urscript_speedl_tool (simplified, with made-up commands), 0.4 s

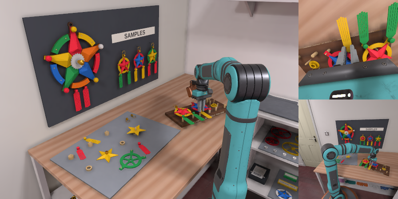R 300 643 1180, 2 99 -11, -86 -4 -50, 13. Camera 708, 0 44 90, 100 1 0

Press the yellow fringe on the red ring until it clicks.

speedl(in_tool([-0.001, -0.001, -0.005, 0.00, 0.00, 0.00]), a=5)
rq_move(190)
